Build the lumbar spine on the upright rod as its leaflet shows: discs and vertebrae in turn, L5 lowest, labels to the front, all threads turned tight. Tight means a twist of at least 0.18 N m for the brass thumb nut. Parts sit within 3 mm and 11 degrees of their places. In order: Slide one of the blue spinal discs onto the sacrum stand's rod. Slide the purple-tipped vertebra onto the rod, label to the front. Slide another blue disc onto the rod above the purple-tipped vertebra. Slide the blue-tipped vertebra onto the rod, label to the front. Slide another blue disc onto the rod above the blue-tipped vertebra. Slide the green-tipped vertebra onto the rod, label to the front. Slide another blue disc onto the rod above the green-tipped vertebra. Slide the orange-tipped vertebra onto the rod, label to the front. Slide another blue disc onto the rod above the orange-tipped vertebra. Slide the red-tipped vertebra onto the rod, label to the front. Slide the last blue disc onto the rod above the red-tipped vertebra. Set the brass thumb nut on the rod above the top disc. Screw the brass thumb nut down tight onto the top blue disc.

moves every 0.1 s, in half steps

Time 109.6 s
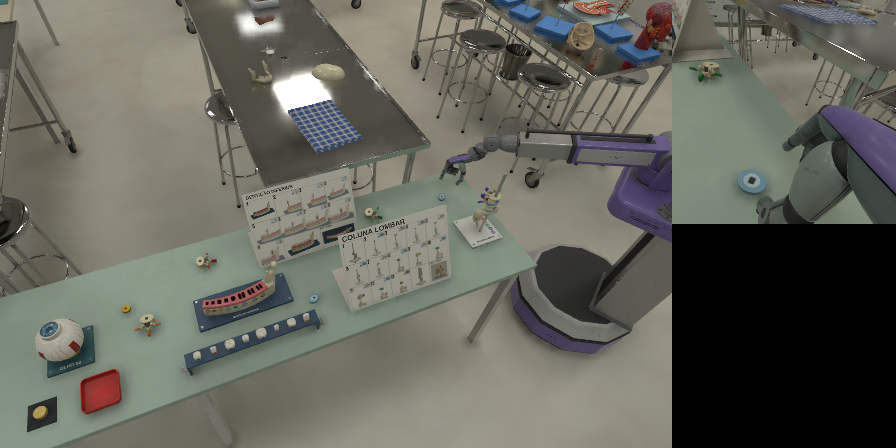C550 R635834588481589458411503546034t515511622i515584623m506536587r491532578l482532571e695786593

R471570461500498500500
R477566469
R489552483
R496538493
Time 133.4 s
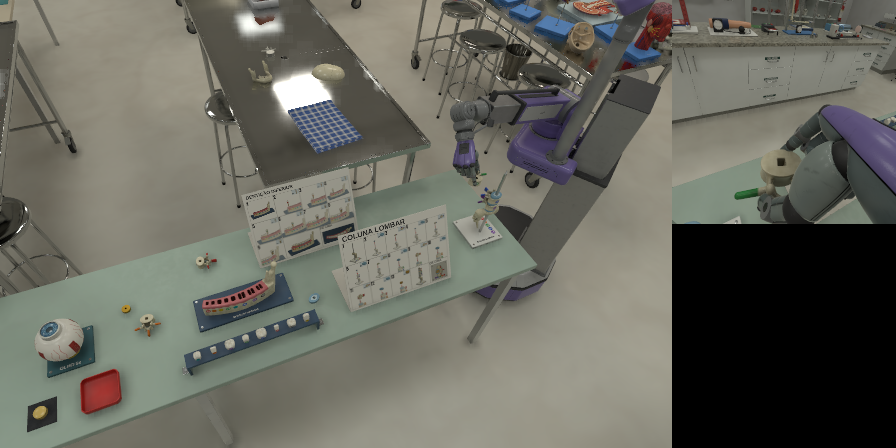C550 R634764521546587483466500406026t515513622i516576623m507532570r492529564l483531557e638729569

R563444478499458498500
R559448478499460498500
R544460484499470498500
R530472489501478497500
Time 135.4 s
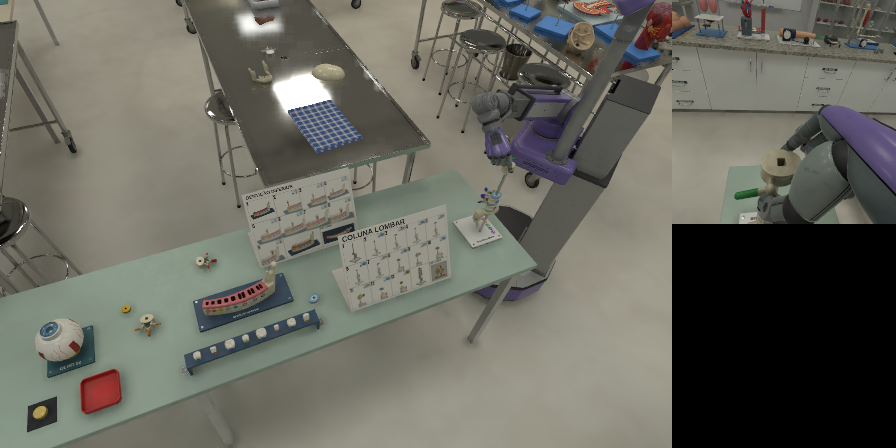C550 R661757531549587498496500400026t515513622i516576623m507532570r492529564l483531557e654724574

hold
hold
hold
R501502502
R501504502501500502500
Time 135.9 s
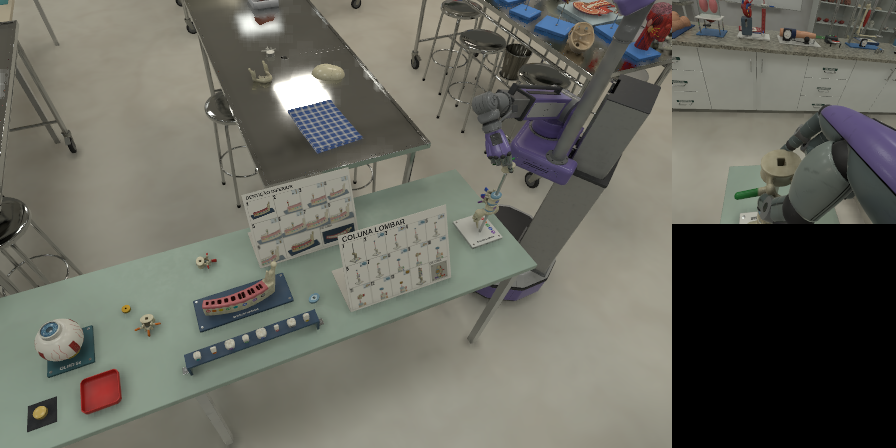C550 R661758531549587498496501400026t515513622i516576623m507532570r492529564l483531557e654724574

R501510502
R501514502
R499518503
R499522503
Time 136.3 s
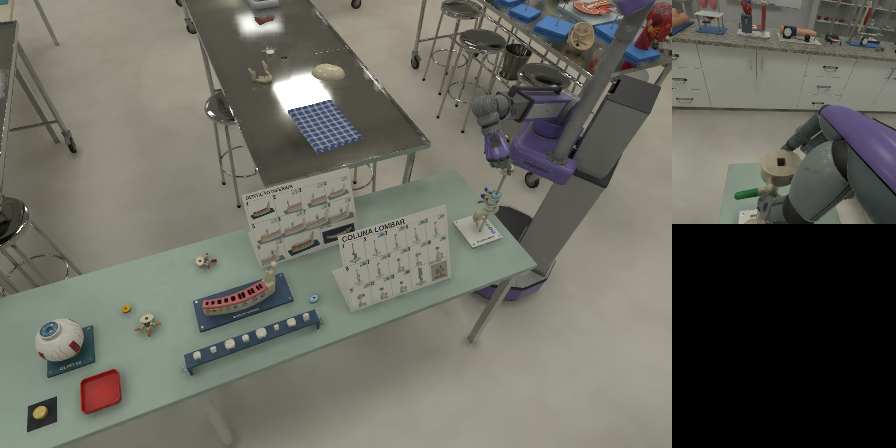C550 R661761531549587499496501400026t515513622i516576623m507532570r492529564l483531557e654726573

R502530504
R502540504
R501556502
R499570503
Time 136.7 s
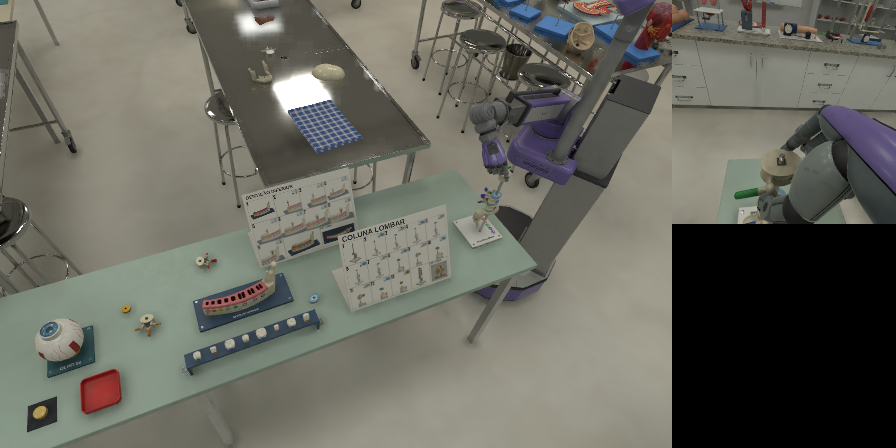C550 R661770531549587499496501400026t515513622i516576623m507532570r492529564l483531557e655733574

R499578503
R499578503
R499570503
R499558503
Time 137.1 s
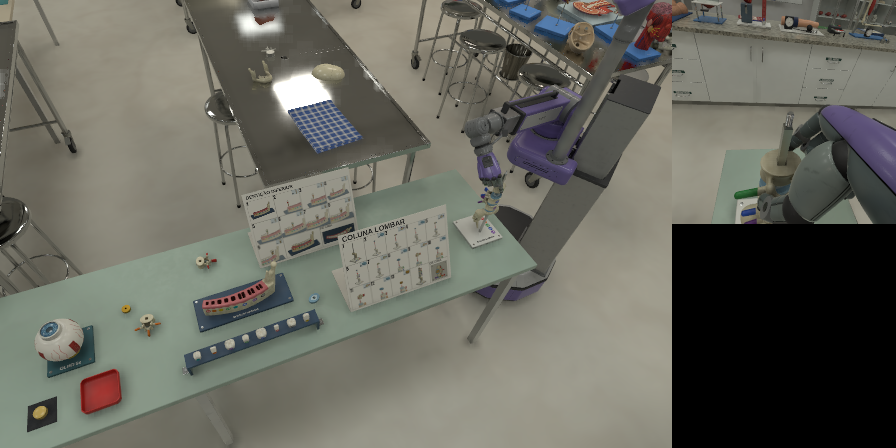C550 R661784531549587499496501400026t515513622i516576623m507532570r492529564l483531557e655745574

R499536503
R499518503t501516497i501482497
R499508503t500506500i500494500
Rt500499500i500501500r500500501
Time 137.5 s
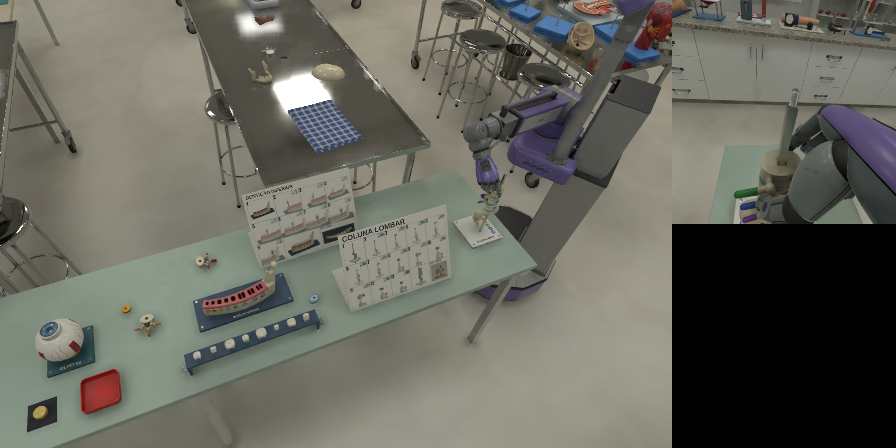C550 R661789531549587499496501400027t516513623i516577623m507532570r492529564l483531557e655750574

Rr500500501
Rt500499500i500501500r500500499
Ri500501500r500500499
Rt499497500i500503500
Rt499493499i500509499m500501505r500500503l500500502
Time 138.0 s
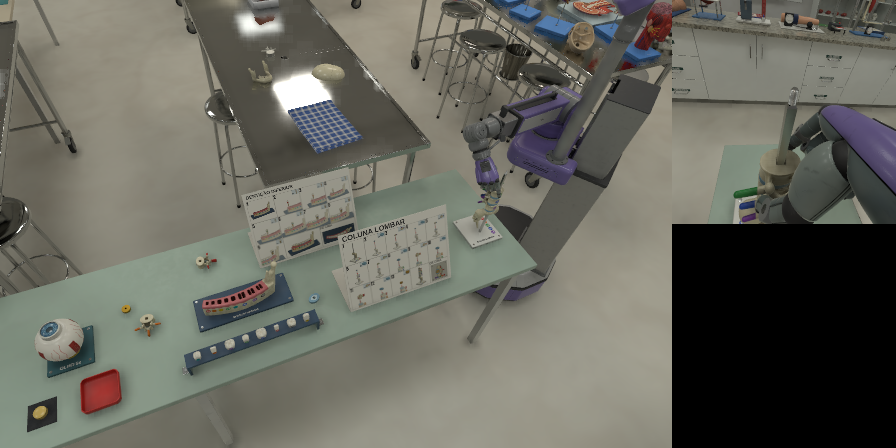C550 R661789531549587499496501400030t516511623i516579623m507532570r493529565l483531557e655750574

Rt499491499i499512499m500502509r499501506l500500505
Rt500495499i500509499m500502509l500501510
Rt500499500i500504500m500503509l500501506
Rt500502500m500502508r500501503
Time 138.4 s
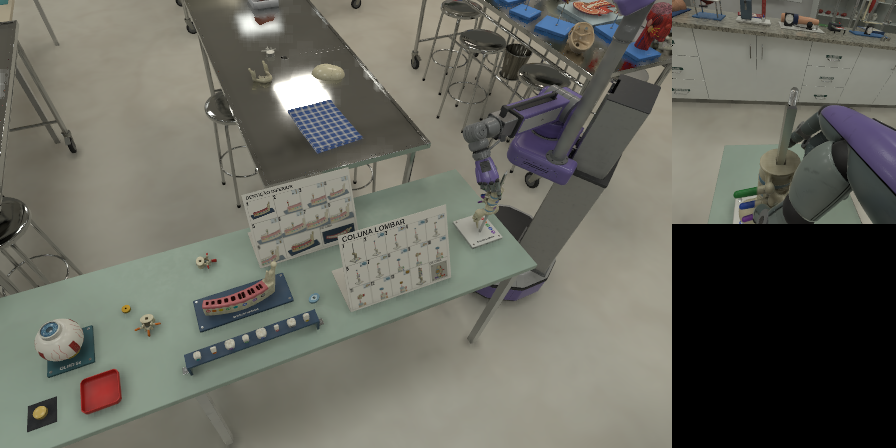C550 R661789531549587499496501400043t515503622i516590622m507534578r492530571l482531563e655750574

R501492502m500502507r500501503l500501502
R499482503l500501503
R486466503i499500500r499501503
R469452505500502500500r499501503l500501502
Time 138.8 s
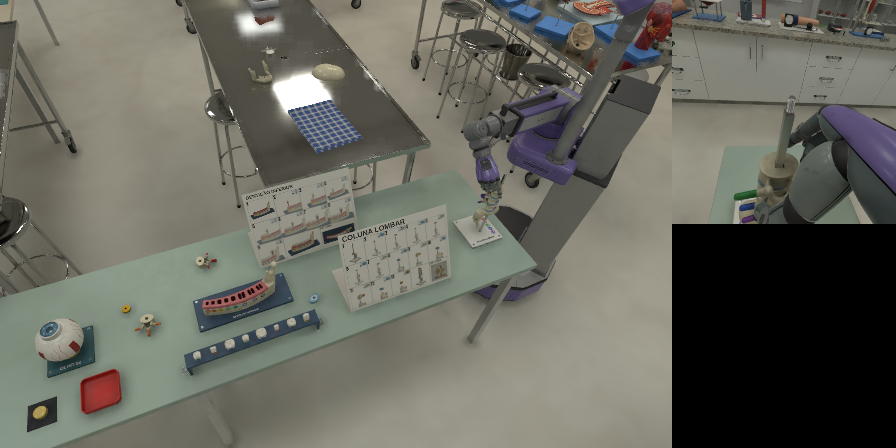C550 R660786531549587499496501400043t515505622i516590622m507536586r492531575l482532566e654747574

R444448509500508500500l500501502
R422454516500514500500i500499500r500500502l500500504
R406474519500524500500t500503500i500496500
R401494522501532502500t500504500
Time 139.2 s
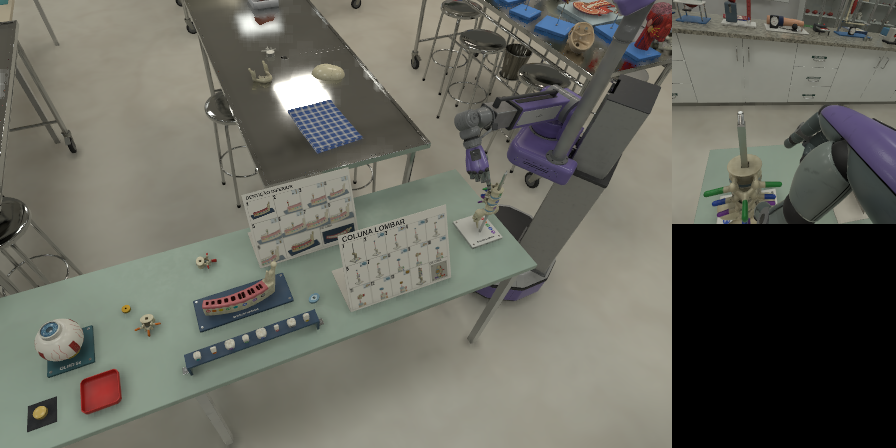C550 R649778533549587496490501401042t515505622i515589622m507536586r491532577l482532569e644740577

R404518519501540502500
R408536514501542502500i500498500
R414550509501544502500i500499501
R417556505502544504500t500501501
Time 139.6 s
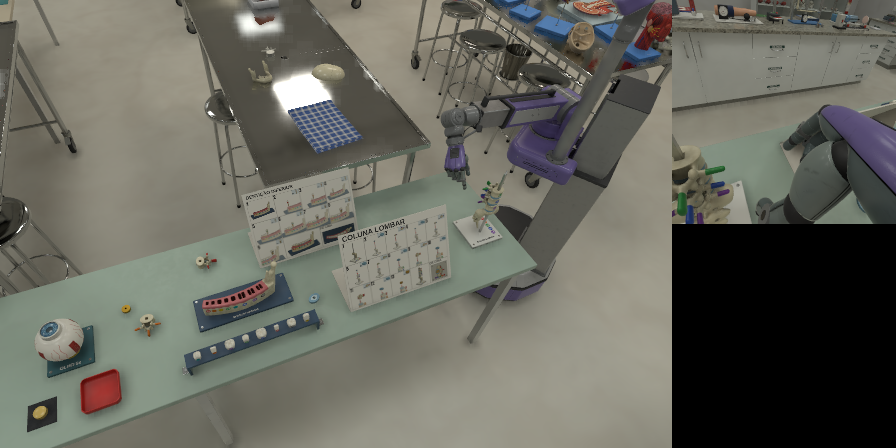C550 R631782536546587485465502406036t515509622i515585622m507536586r491532578l482532570e636744582

R419558504502544504500t500501500
R419560504502544504500
R419558504501544502500
R420558503502544504500
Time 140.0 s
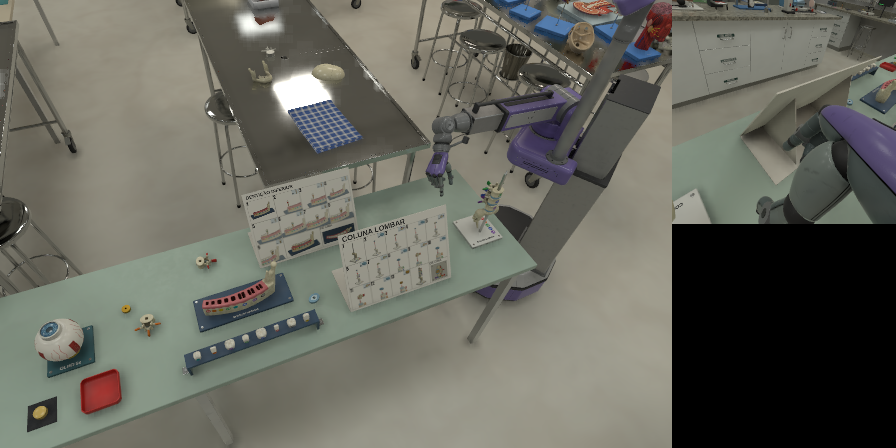C550 R613794536539588472438503422035t515510622i515585623m507536586r491532578l482532570e631753584

R419560504502544504500
R420560503502544504500
R420560503502544504500
R420558503502544504500
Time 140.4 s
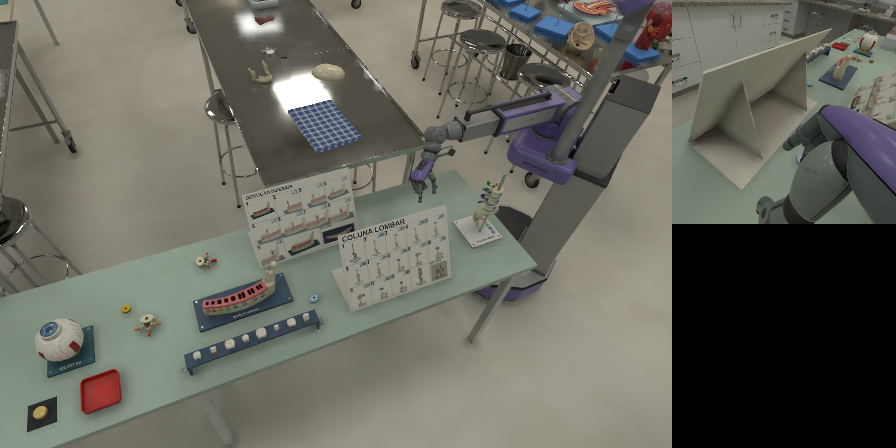C550 R596805536529589464419503442035t515510622i515585623m507536586r491532578l482532570e626762583

R420558503502544504500
R420558501501544502500
R421558500501544502500
R421558500501544502500
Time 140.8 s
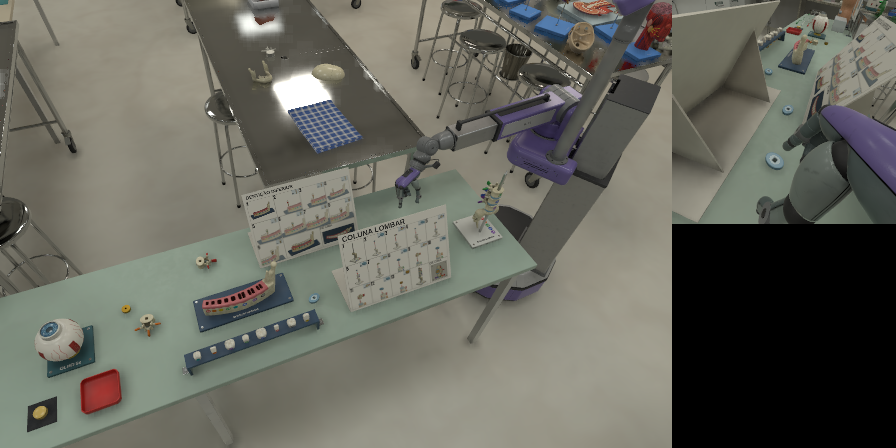C550 R580817536518589458406503467035t515510622i515585623m507536586r491532578l482532570e620772580

R424556501502542504500
R428554501504540503500
R444542500503532501500
R462530500501524502500
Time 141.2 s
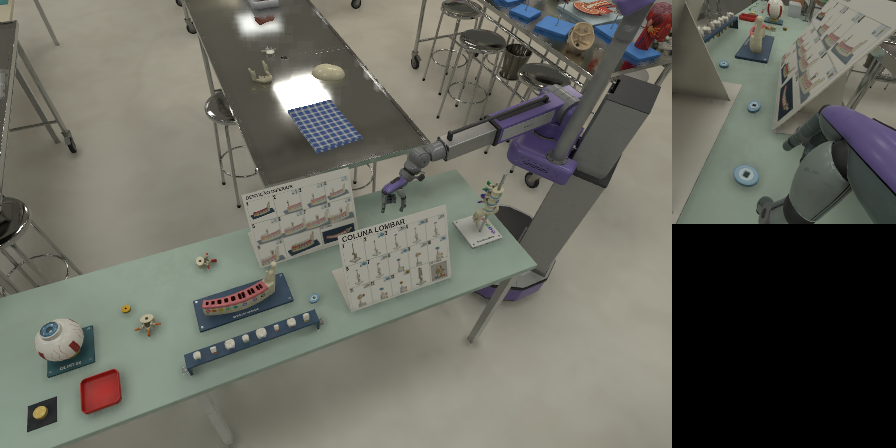C550 R566827536507589456400503491035t515510622i515585623m507536586r491532578l482532570e613780575

R479516499501514502500
hold
hold
hold
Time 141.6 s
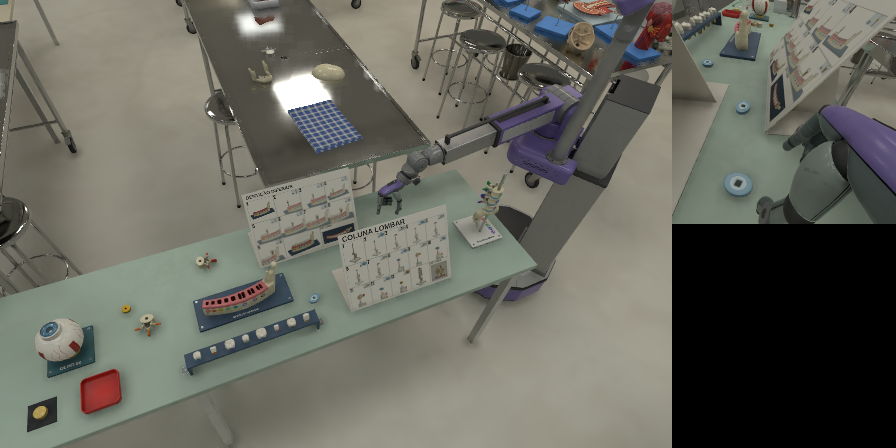C550 R563829536504590456400503498035t515510622i515585623m507536586r491532578l482532570e612782573

R502510490
R501524477500498500500
R502548456500494500500
R501564445500494500500
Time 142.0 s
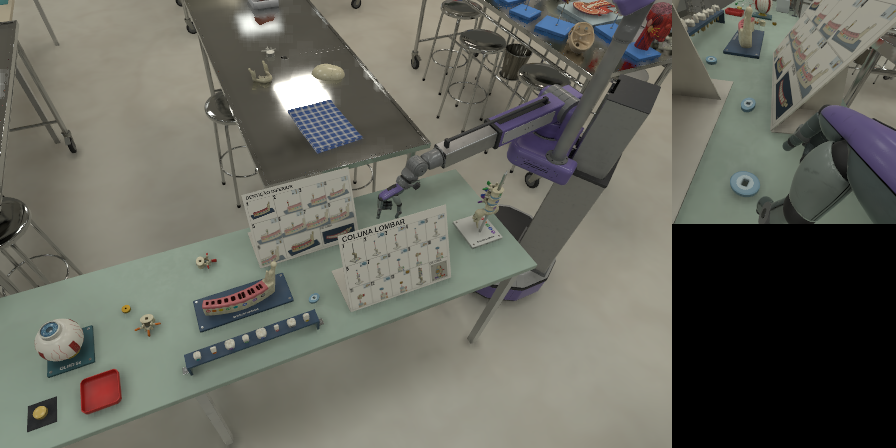C550 R563833532504590456400503496035t515510622i515585623m507536586r491532578l482532570e611786570

R501572445500494500500
R502568456
R501554477
R502540490
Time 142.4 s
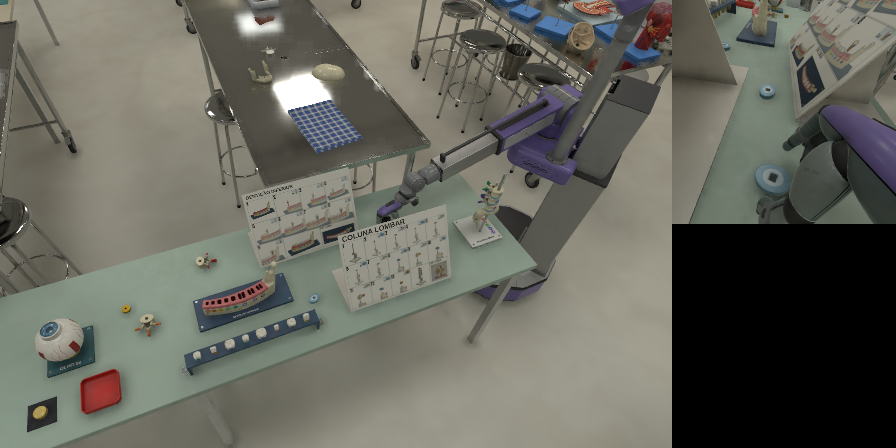C550 R563847523506590456400503493035t515510622i515585623m507536586r491532578l482532570e610797562

R502520499
R501510502
R501504502
hold
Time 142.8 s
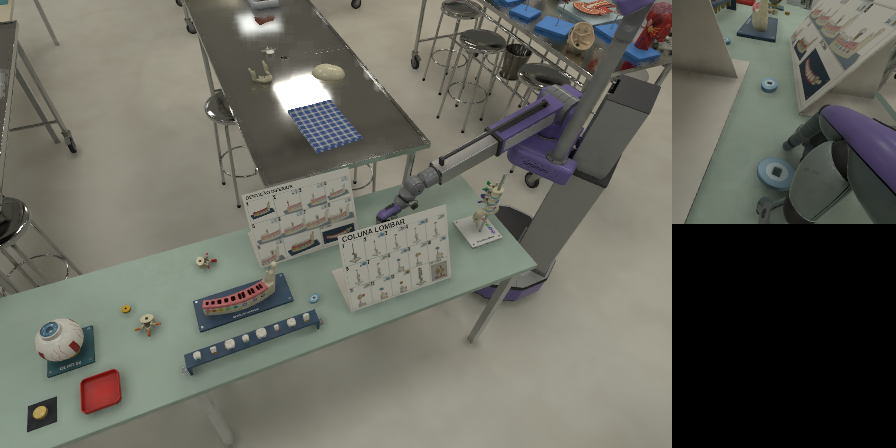C550 R563850523506590456400503494035t515510622i515585623m507536586r491532578l482532570e610800562

hold
Rt500503500i500496500
Rt500508500i500491501m500499497r500499496l501500498
Rt501510499i501488500m500498496l502499496
Rt500509499m500498496r500499496
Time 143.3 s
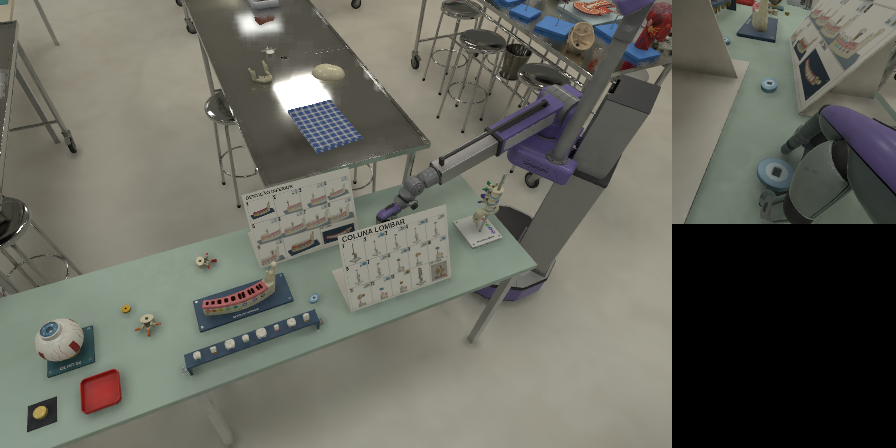C550 R563850523505590456400503494023t516518621i516577623m507535583r491531575l482531567e610800562

R503500501500498500500t500504500m500498496r500499496l502500496
Rt500506500i500494500m500498496r500499496l502500496
Rt500504500i500495500m500499496r500499496
Rt500505499i500494499m500499496r500499496l501499496
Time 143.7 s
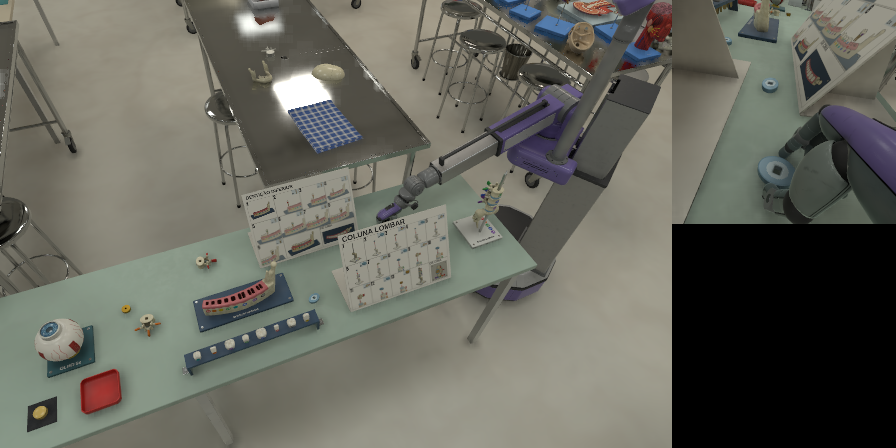C550 R563850523505590456400503493014t516523621i516572623m507533579r492530572l484531563e610800562

Rt500507499i500491499m500499496r500499496l500499497
R501498502500500500500m500499496r500499496l500500497
Rm500499496r500499496
R501496502t500506499i500493499m500500497r500500496
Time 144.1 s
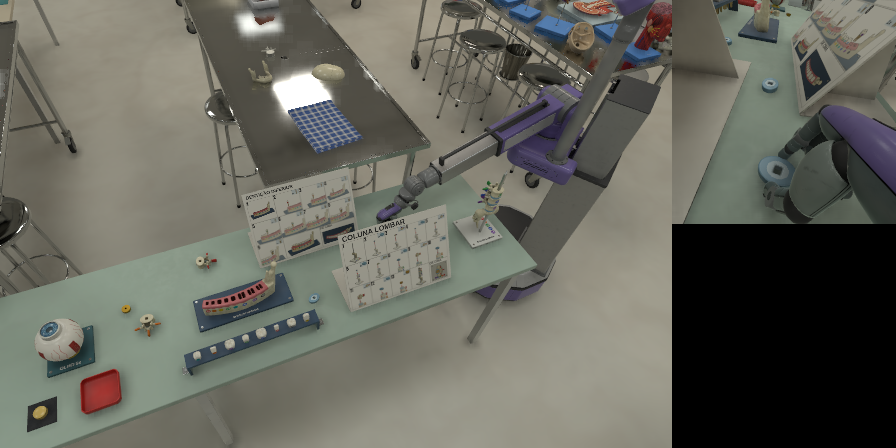C550 R563850523505590456400502493010t515525621i516569623m507532574r492529568l483531559e610800562

Rt500505499i500495499
Rt500504500i500496500m500501501r500501499l501500502
Rm500501503r500501501l500500503
Rm500501504l500500504
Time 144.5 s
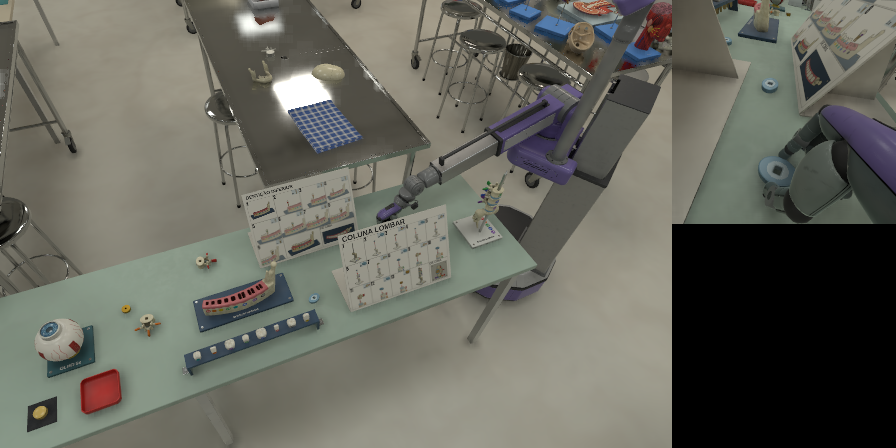C550 R563850523506590456400503493011t515525622i515570623m507533575r492529568l483531560e610800562

Rr500500501
hold
hold
R500492500
R501482502
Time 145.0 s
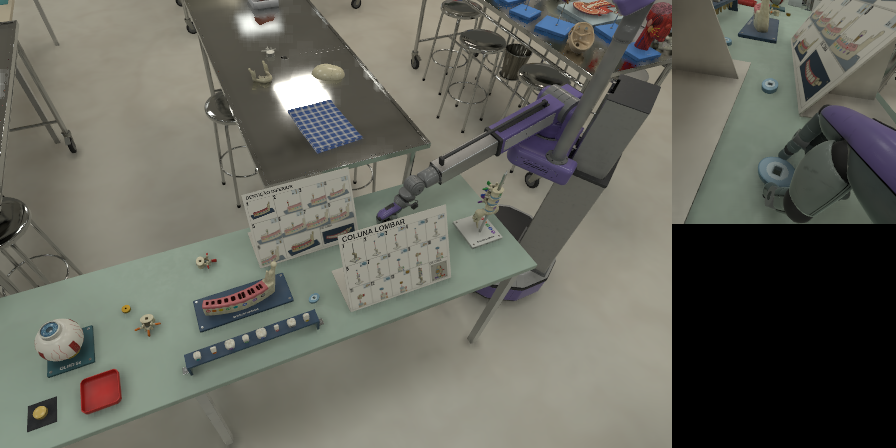C550 R563849523506590456400503493011t515525622i515569623m507533577r492529570l483530562e610800562

R504460507500502500500
R505442518500504500500
R507430539500510500500
R511426564500514500500
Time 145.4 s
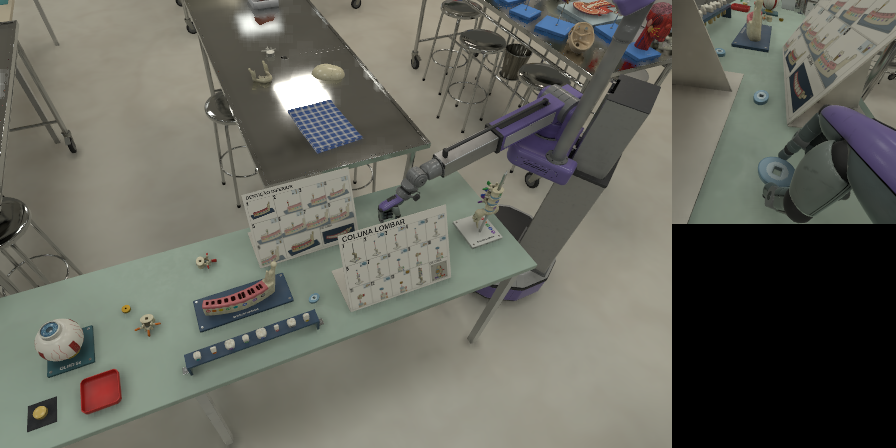C550 R564839528504590456400503497011t515524622i515569623m507533577r492529570l483530562e611792565

R517430588500520500500
R519432601500524500500
R520438604500526500500
R521438609500526500500t500509498i501493499
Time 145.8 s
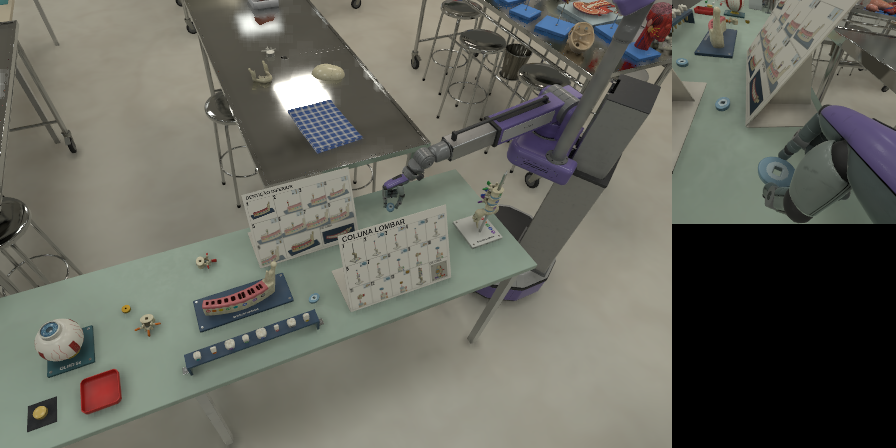C550 R567827544498590456401503510011t515524622i515569623m507533577r492529570l483530562e619781577

R521438609500526500500i501492499r500500498
R519436610500526500500t500510498i501491499m500500498r500500497l501501500
R520436607500526500500m500499497l501501499
R521438609502526499500r500500496l501500498
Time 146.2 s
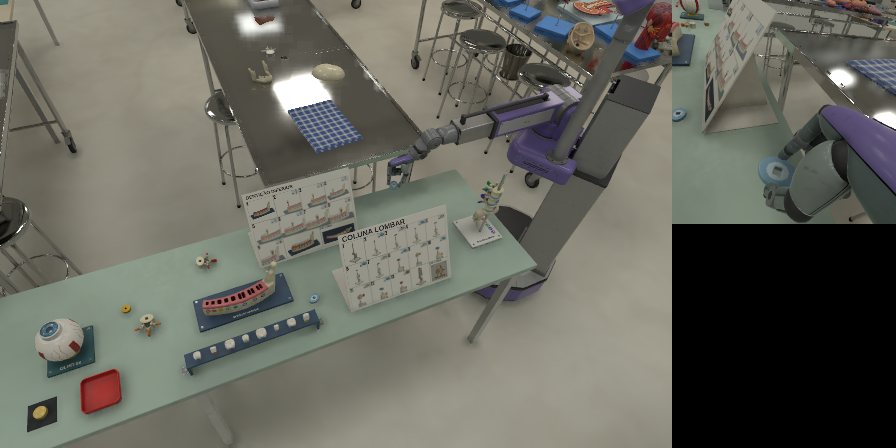C550 R571814567489589456404503529010t514525622i516568623m507533575r492530568l483531561e627771591

R521438609502526499500m500499498
R519438610502526499500t501510497m500500498r499500497l501500499
R519438610500526500500
R521440609500526500500
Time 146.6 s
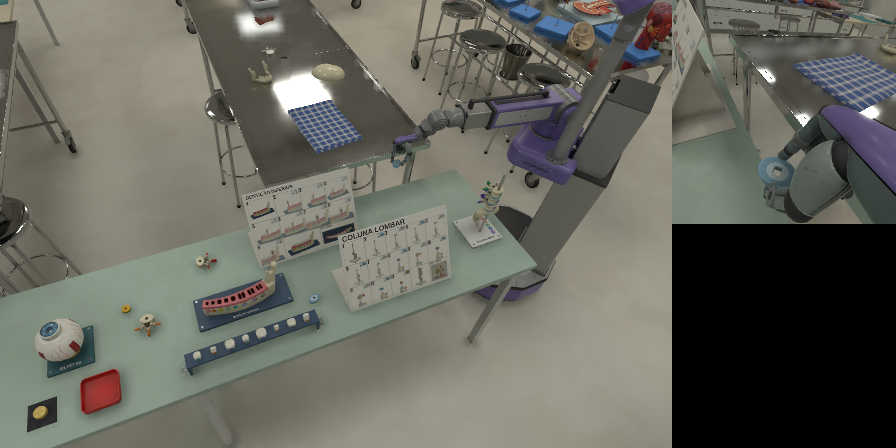C550 R574803587482589459411503545010t514525622i516568623m507533573r492529566l483531559e633761604

R519446610500524500500
R516450613502522499500
R516456618502518499500
R516460618502516499500
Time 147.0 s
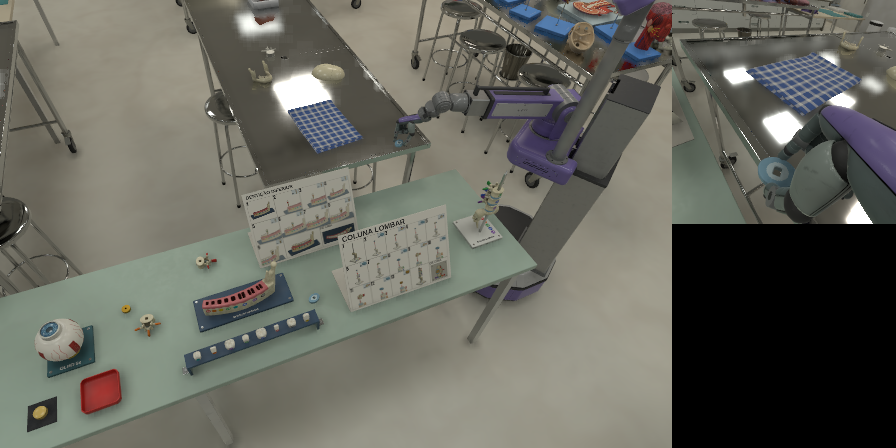C550 R578794609477589462417503556010t514525622i516568623m507533573r492529566l483531559e638753617

R519462619502516499500
R518460617501518502500
R519460619501518502500
R517460620500516500500
